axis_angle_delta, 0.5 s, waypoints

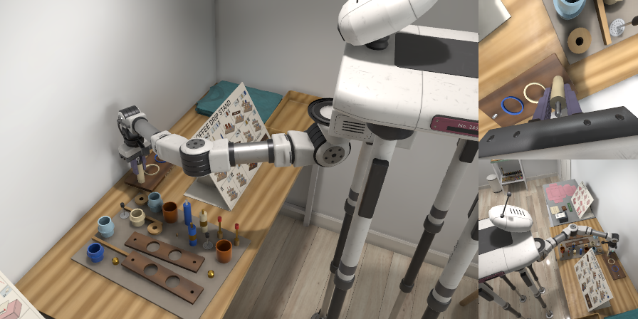R 881 -57 82, 0 0 -100, 42 91 0, 24. Base. Camera 217 1004 1126, 20 -74 -64, -96 -28 1

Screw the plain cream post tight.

gripper: 3.9
base: 0.0 0.0 0.0
